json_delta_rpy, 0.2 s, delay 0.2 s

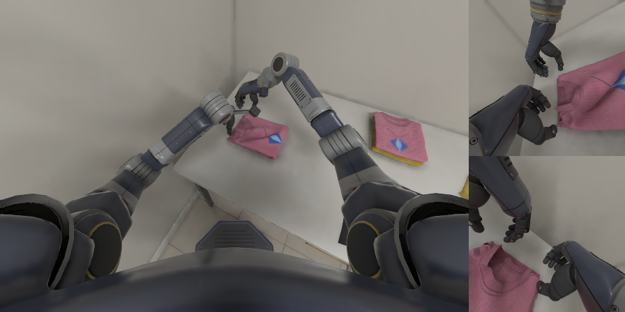R 634 -53 884, 0 0 -100, 44 90 0, 37, tips 15 21 124, 21 73 125, 4 73 125, -12 73 122, -28 75 109. L 517 15 884, -2 -4 -100, -100 5 1, 36, tips 15 -21 124, 21 -73 125, 4 -72 125, -12 -73 122, -27 -75 109. Base. Head 0 60. Camera 101 -1 1379, 50 0 -87, 0 -100 0

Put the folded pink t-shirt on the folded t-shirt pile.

{"right": {"position": {"x": -5.3, "y": -9.5, "z": -7.8}, "rotation": {"roll": 0.0, "pitch": 0.0, "yaw": 3.5}, "grip": 0.39}, "left": {"position": {"x": -1.7, "y": -12.0, "z": -7.7}, "rotation": {"roll": 1.0, "pitch": -0.4, "yaw": 4.8}}}
